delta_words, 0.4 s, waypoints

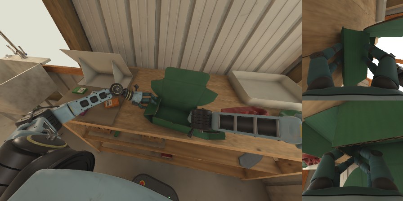R 252 484 298, 34 80 50, -82 0 57, 0, tips 18 -7 130, 19 5 129, -19 8 129, -19 -1 128. L 4 473 405, 85 52 5, 52 -83 -17, 49, tips 19 34 131, 19 -32 131, -19 -34 131, -19 34 131. Base. Head 22 48. Camera 1397, 0 74 67, 100 0 0

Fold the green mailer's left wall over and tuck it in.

R right 1 down 7 away 1 tipaway 0 open 1t501524485i497468477m500467476r500528478 L right 34 up 14 near 10 tipaway 11 ccw 5 tipleft 17 open 6t500503501i500496500m500498501r500502501 B500500500 E499500
